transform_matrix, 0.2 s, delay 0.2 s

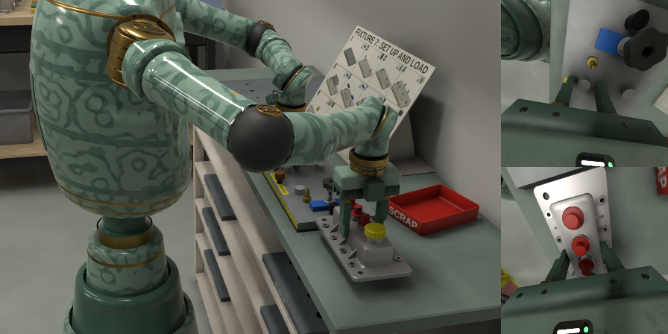R 452 -323 69, 1 0 -100, 99 11 1, 56. L 374 24 40, -2 1 -100, 99 11 -2, 38. Base. Camera 90 -1375 691, 13 90 -42, 99 -13 3
right matrix: -0.106 0.994 0.010 0.452 0.994 0.106 -0.003 -0.323 -0.004 0.009 -1.000 0.069; gripper: 0.056
left matrix: -0.107 0.994 -0.018 0.374 0.994 0.107 0.006 0.024 0.008 -0.017 -1.000 0.040; gripper: 0.038
base: 0.000 0.000 0.000

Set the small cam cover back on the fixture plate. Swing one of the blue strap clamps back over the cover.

right matrix: -0.106 0.994 0.010 0.378 0.994 0.106 -0.003 -0.328 -0.004 0.010 -1.000 0.097; gripper: 0.046
left matrix: -0.106 0.994 -0.016 0.373 0.994 0.106 0.004 0.033 0.006 -0.016 -1.000 0.094
